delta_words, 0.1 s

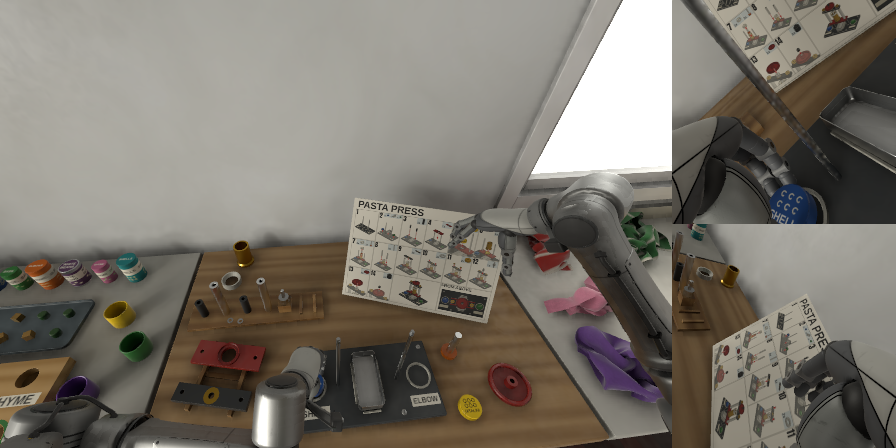R 318 464 418, 0 100 0, -66 0 75, 104, tips 9 -10 133, 25 112 135, 6 113 135, -11 113 131. L -51 690 237, 0 100 0, -16 0 -99, 41, tips 14 -21 134, 26 -78 135, 6 -79 135, -11 -47 60. Base. Head -6 41. Camera 1538, 0 66 75, 100 0 0

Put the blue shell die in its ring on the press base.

R right 0t500500500i500500500m500500500r500500500 L down 3 away 1 close 14t502478495i499510498m500511497r500500500 B500500500
